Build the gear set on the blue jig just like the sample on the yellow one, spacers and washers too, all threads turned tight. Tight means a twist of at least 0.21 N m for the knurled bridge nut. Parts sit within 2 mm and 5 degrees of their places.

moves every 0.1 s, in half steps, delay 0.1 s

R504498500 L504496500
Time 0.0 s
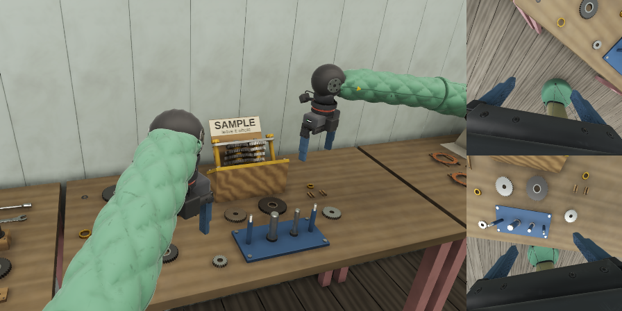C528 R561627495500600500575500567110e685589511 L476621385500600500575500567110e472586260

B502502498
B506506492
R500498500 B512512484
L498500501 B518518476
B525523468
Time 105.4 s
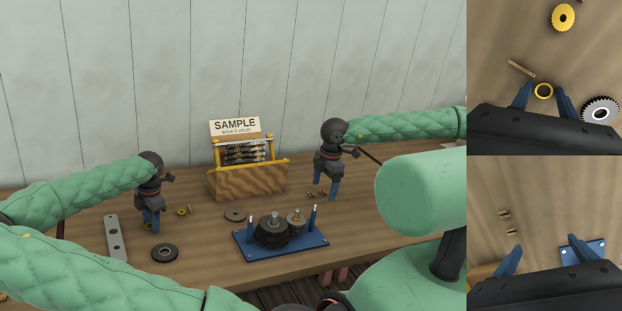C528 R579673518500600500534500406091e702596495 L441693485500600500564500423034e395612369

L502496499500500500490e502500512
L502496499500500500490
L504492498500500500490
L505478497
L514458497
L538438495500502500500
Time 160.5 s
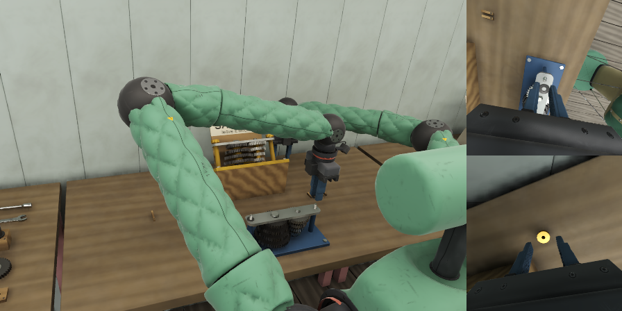C528 R551683587500600500597500524047e656617515 L565658486500600500534500406020e453573436

hold
hold
hold
L501498497
hold
L497500495
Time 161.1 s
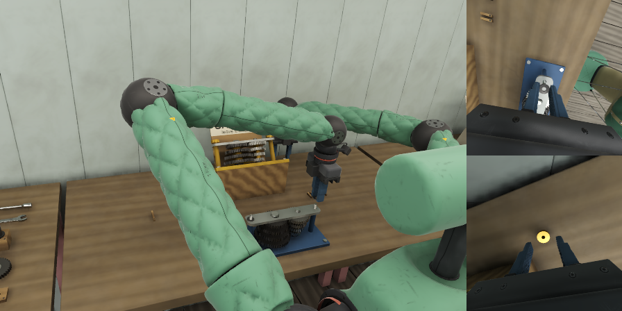C528 R551682587500600500597500524047e656617515 L566659487500600500534500406020e454574437

hold
hold
hold
hold
R498506496 L499508498
R496518497 L500518500
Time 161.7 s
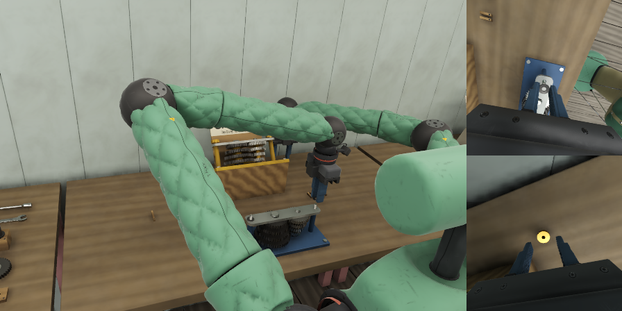C528 R551683587500600500597500524047e656617515 L566660486500600500534500406020e454574437

R496530497 L499522498
R499532498 L499518498
R498528496 L501518497e501514511
R498520496 L501518497
R498516496 L499516498
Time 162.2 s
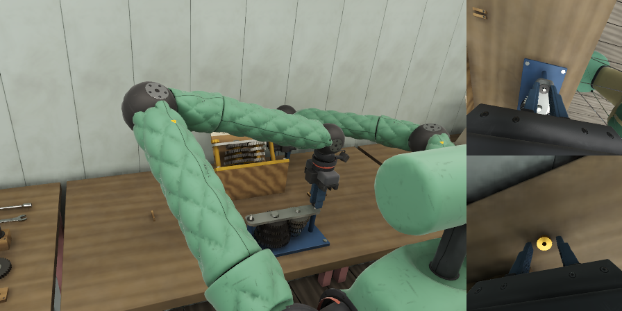C528 R551691587500600500597500524047e655621516 L566666487500600500534500406020e454576439

R501510497 L498512496
hold
R499498498
hold
hold
R499498498500500500460 L499500498500500500515
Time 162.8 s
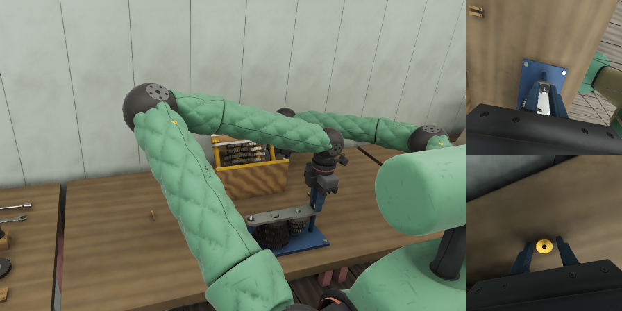C528 R551693587500600500597500524047e655623516 L566668486500600500534500406020e454577440

R499498498500500500460
R499498498500500500460
R499498498500500500490
R501496497502500499490 L499496498
R503482494502500499490 L493484499
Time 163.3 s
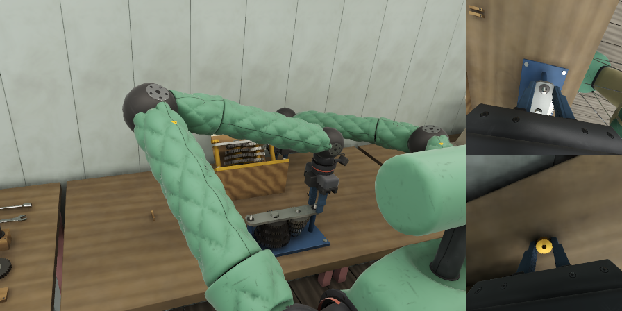C528 R551693587500600500597500524029e655623516 L566668487500600500534500406035e454577440

R510464488 L482468500
R524442473500494500500e522478495 L456458503502496499500e467498472
R541434453500486500500e544472490 L428460505502494499500e448502458
R553434438500480500500e562476485 L405474510500492500500e436514453
R555446430498476501500e567486485 L396488513500490500513e433526454
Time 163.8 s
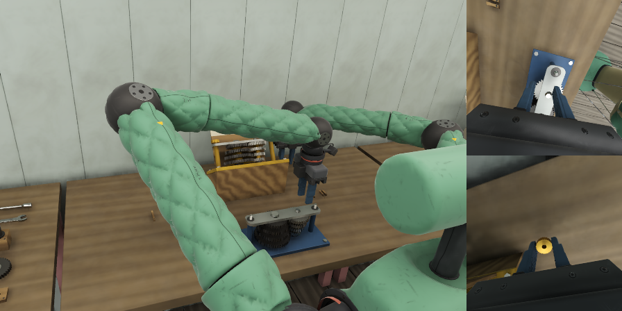C528 R559680579500600501595500532029e668615513 L552660489500600500537500407035e444576430

R556454422497472499500 L390500516500486500500e434530454
R550460416497470499500 L392506515500486500500e440530455
R547462409499470498500 L394510514501486502500e445532457
R542464405499468498500 L391512513501486502500e448534458
R534468402497466499500 L395516511500486500500e451536458
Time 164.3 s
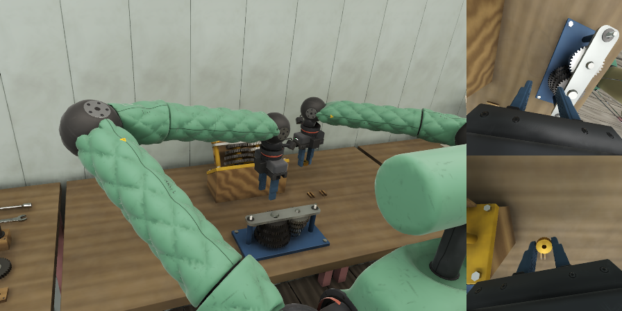C528 R572670556500600501582499557029e688610506 L523662493500600500549500413048e426582415

R528470399497466499500 L393518512500484500500e456534460
R522472397497466499500 L392520515501484502500e460534463
R515474397498466501500 L396520513501486502500e463532465
R509476393500464500500 L394522514500486500500e466532466
R502476394499466498500 L397524515500486500500
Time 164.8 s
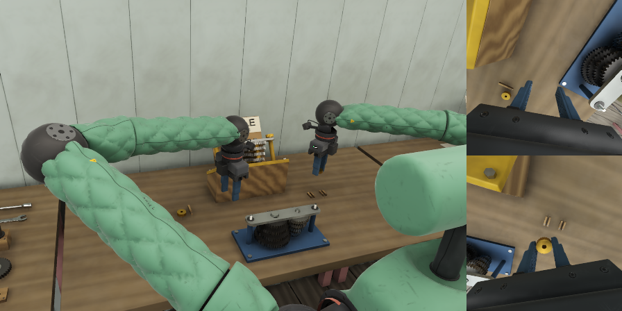C528 R577664530500600501561499579029e700608500 L495668498500600500560500420048e415589402

R493478393497466499500 L396526513500486500500
R486482394497468499500e490492503 L396530513501486502500e474536477
R479484393500470500500e479486507 L405532512501488502500e481530481
R473484394500472500500e470486512 L417528510501490502500e487524489
R471486407497476499500e461490516 L436528507501492502500
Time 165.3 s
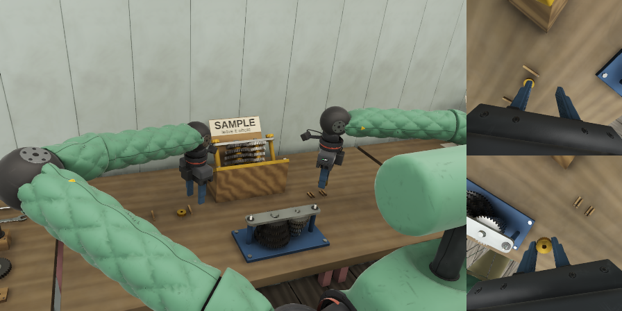C528 R573660503500600501536499593029e699605500 L470677502500600500569500427048e407597394

R469490417497478499500e455488517 L451526506
R470494432498484501500 L471522504500498500500
R474498448498488501500 L487516500500498500500
R485500467 L497506499
R491502480500496500500
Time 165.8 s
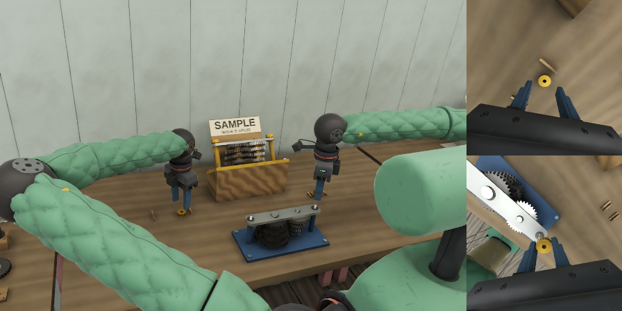C528 R566659487501600500524500597029e691602503 L462682503500600500571500430048e405600392

R497500490
R500498496
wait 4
R504498500 L504496500
hold
hold
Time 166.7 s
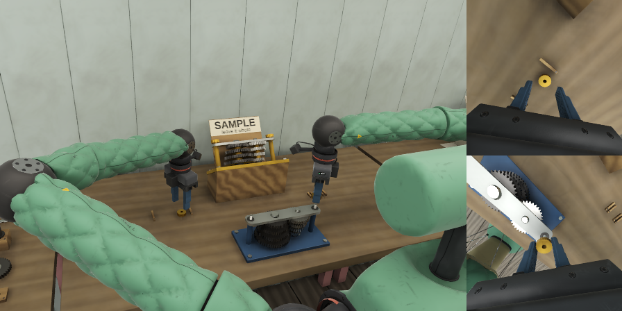C528 R565659486501600500523500597029e690602503 L462682503500600500571500430048e406600392

L502496499
hold
R502500499 L502498499
R504508498 L502508499
R504514498 L504518498
R504518498 L504528498
R502518499 L502534499
